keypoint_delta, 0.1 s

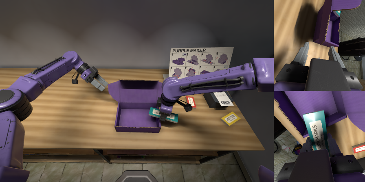R 140 547 299, 1 100 0, 31 0 95, 45. L -191 494 452, 71 62 -32, -2 -44 -90, 60. Base. Head 0 50. Camera 663, 0 77 64, 100 0 0

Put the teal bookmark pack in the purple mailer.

R422507509515500510482500490 L500500500 B500500500
